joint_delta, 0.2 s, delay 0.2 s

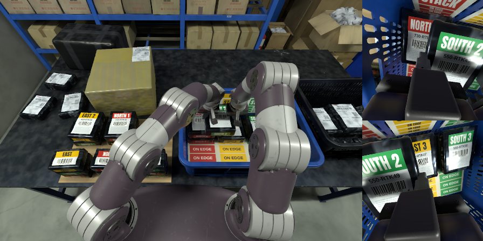R joints 7 42 20 89 -28 19 18, 530 -275 188, 20 -19 -96, 0 -98 19, 0. L joints -37 61 12 54 -15 47 46, 537 -115 190, 20 7 -98, 0 -100 -7, 0. Torso joints 813. Base. Head 0 55. Camera 16 8 898, 57 0 -82, 0 -100 0

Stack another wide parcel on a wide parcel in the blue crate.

R497500497506516497483500 L498497499499509493498500 B500416501
